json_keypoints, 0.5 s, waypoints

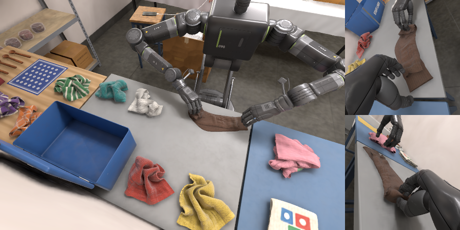R 453 -108 802, 30 37 -88, 55 69 48, 3, tips 16 41 122, 22 59 125, 4 60 124, -13 55 122, -27 56 109. L 478 159 851, 0 0 -100, -26 97 0, 55, tips 14 -12 125, 21 -82 125, 4 -82 126, -13 -82 122, -28 -85 109. Base. Camera 964 -108 1514, -53 -14 -84, -25 97 0
{"right": {"points": [416.5, -152.7, 907.6, 446.4, -116.1, 796.7, 459.2, -100.2, 807.8], "thumb": [15.9, 41.5, 121.7], "index": [22.0, 59.3, 125.3], "middle": [3.7, 60.1, 124.5], "ring": [-12.9, 55.3, 121.8], "little": [-27.2, 56.2, 109.0]}, "left": {"points": [477.9, 159.2, 971.3, 468.2, 195.7, 851.3, 487.8, 123.0, 851.3], "thumb": [14.4, -11.6, 124.6], "index": [21.2, -81.9, 125.4], "middle": [4.0, -82.0, 125.5], "ring": [-12.5, -82.1, 121.7], "little": [-27.6, -84.6, 109.5]}, "base": [0.0, 0.0, 0.000]}

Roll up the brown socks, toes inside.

{"right": {"points": [432.7, -132.6, 931.4, 449.8, -109.5, 814.4, 460.7, -94.0, 820.8], "thumb": [17.9, 61.3, 112.6], "index": [20.4, 43.7, 119.2], "middle": [4.7, 52.1, 121.5], "ring": [-12.8, 53.9, 121.6], "little": [-27.2, 55.1, 109.0]}, "left": {"points": [477.9, 159.2, 971.3, 468.3, 195.7, 851.4, 487.8, 123.0, 851.3], "thumb": [14.5, -11.4, 124.6], "index": [21.2, -82.2, 125.4], "middle": [4.1, -81.9, 125.5], "ring": [-12.5, -82.8, 121.7], "little": [-27.6, -84.6, 109.4]}, "base": [0.0, -0.2, 0.000]}
